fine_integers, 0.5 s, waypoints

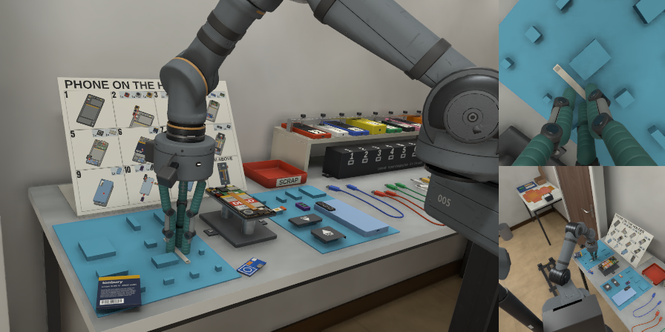R 509 -249 13, 1 -1 -100, 96 26 1, 15. Base. Camera 647 439 390, -34 -89 -30, -94 32 10
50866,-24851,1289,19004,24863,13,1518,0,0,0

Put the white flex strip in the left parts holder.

50866,-24886,1269,18927,24932,20,3018,14,4,3
